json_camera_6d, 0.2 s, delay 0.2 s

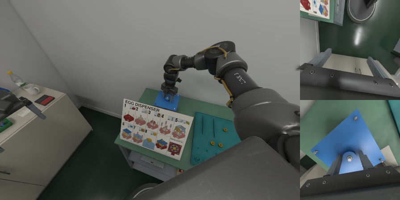R 133 -12 823, 0 69 73, 72 50 -48, 53. L -403 96 344, 0 69 73, -39 67 -63, 110. Base. Camera 755, 0 -69 -73
{"right": {"position": [0.133, -0.012, 0.823], "rotation": [0.689, -0.528, 0.497, 0.725, 0.497, -0.477], "gripper": 0.053}, "left": {"position": [-0.403, 0.096, 0.344], "rotation": [0.922, 0.281, -0.265, -0.387, 0.669, -0.634], "gripper": 0.110}, "base": [0.000, 0.000, 0.000]}

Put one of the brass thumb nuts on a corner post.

{"right": {"position": [0.149, -0.029, 0.781], "rotation": [0.661, -0.547, 0.514, 0.751, 0.477, -0.457], "gripper": 0.053}, "left": {"position": [-0.403, 0.096, 0.343], "rotation": [0.922, 0.281, -0.266, -0.387, 0.670, -0.634], "gripper": 0.110}, "base": [0.000, 0.000, 0.000]}
